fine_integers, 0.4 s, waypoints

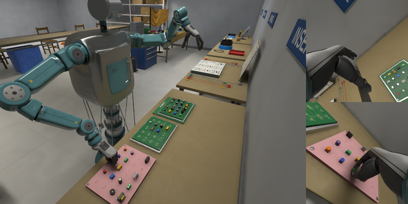R 347 -381 17, 3 0 -100, 100 -1 3, 2, tips 15 34 124, 16 58 125, 6 44 74. L 471 349 448, 0 0 -100, -100 0 0, 96, tips 15 12 123, 21 -106 124, 4 -106 125. Base. Camera 754 -714 682, -40 75 -53, 88 48 1
34740,-38132,1713,22202,21891,361,222,1529,3376,12384,1601,5806,12500,640,4391,7402,47059,34938,44845,-22202,22196,-40,9600,1520,1201,12309,2117,-10566,12424,411,-10619,12530,0,0,0

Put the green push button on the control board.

34767,-37576,4165,22202,21889,360,0,1629,4576,11984,1783,4767,12069,643,4396,6944,47060,34938,44847,-22195,22181,-67,9600,1520,1201,12309,2117,-10566,12424,411,-10619,12530,-9,-27,1
